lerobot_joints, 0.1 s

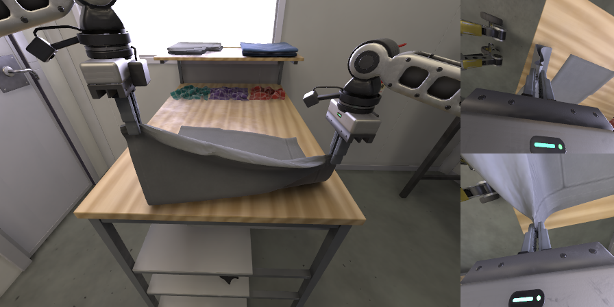R joints 94 46 -82 88 93 -101 -46, 492 -245 928, 0 0 -100, 100 -3 0, 6. L joints 112 39 -89 90 107 -105 -30, 457 182 1027, 1 0 -100, 99 12 1, 8. Torso joints 308. Base. Head 0 35. Camera 128 0 1198, 81 0 -58, 0 -100 0
{"right_j1.pos": 94.1, "right_j2.pos": 45.7, "right_j3.pos": -81.9, "right_j4.pos": 87.9, "right_j5.pos": 92.5, "right_j6.pos": -101.3, "right_j7.pos": -45.9, "right_grip.pos": 6, "left_j1.pos": 112.3, "left_j2.pos": 38.6, "left_j3.pos": -88.7, "left_j4.pos": 89.6, "left_j5.pos": 107.4, "left_j6.pos": -105.0, "left_j7.pos": -29.8, "left_grip.pos": 7, "t1.pos": 308.0, "forward.pos": 0.0, "left.pos": 0.0, "turn_left.pos": 0.0, "pan.pos": 0.0, "tilt.pos": 35.4}

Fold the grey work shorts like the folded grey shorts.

{"right_j1.pos": 94.0, "right_j2.pos": 45.5, "right_j3.pos": -81.9, "right_j4.pos": 87.5, "right_j5.pos": 92.5, "right_j6.pos": -101.3, "right_j7.pos": -46.1, "right_grip.pos": 4, "left_j1.pos": 112.2, "left_j2.pos": 38.5, "left_j3.pos": -88.8, "left_j4.pos": 89.3, "left_j5.pos": 107.3, "left_j6.pos": -105.0, "left_j7.pos": -30.0, "left_grip.pos": 4, "t1.pos": 308.1, "forward.pos": 3.5, "left.pos": 0.0, "turn_left.pos": 0.0, "pan.pos": -0.1, "tilt.pos": 35.5}
